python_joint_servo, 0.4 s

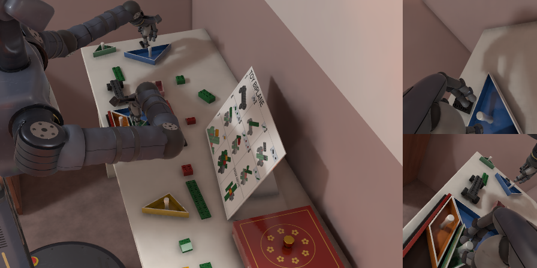R joints 71 -5 -101 81 75 -39 -1, 384 236 71, -3 4 -100, 1 100 4, 6, tips 15 35 124, 24 56 125, 5 57 124, -10 43 56, -22 42 51. L joints 32 50 -3 53 26 -60 29, 553 693 77, 0 0 -100, -64 -77 0, 35, tips 15 -22 124, 24 -72 125, 6 -72 125, -10 -40 66, -21 -39 60. Torso joints 699. Camera 108 -1206 1304, 25 70 -67, 94 -33 1
right.servo_j([1.242, -0.080, -1.763, 1.408, 1.312, -0.675, -0.024])
right.gripper.move(0.006)
right.move_thumb(0.015, 0.035, 0.124)
right.move_index(0.024, 0.056, 0.125)
right.move_middle(0.005, 0.057, 0.124)
right.move_ring(-0.010, 0.043, 0.056)
right.move_little(-0.022, 0.042, 0.051)
left.servo_j([0.554, 0.868, -0.057, 0.924, 0.450, -1.043, 0.502])
left.gripper.move(0.035)
left.move_thumb(0.015, -0.022, 0.124)
left.move_index(0.024, -0.072, 0.125)
left.move_middle(0.006, -0.072, 0.125)
left.move_ring(-0.010, -0.040, 0.066)
left.move_little(-0.021, -0.039, 0.060)
torso.move(0.699)

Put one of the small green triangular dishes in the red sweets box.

right.servo_j([1.191, -0.093, -1.732, 1.382, 1.273, -0.699, -0.043])
right.gripper.move(0.000)
right.move_thumb(0.017, 0.047, 0.120)
right.move_index(0.022, 0.049, 0.123)
right.move_middle(0.005, 0.051, 0.121)
right.move_ring(-0.011, 0.042, 0.056)
left.servo_j([0.554, 0.867, -0.057, 0.924, 0.450, -1.042, 0.502])
left.move_ring(-0.010, -0.040, 0.065)
left.move_little(-0.021, -0.039, 0.059)
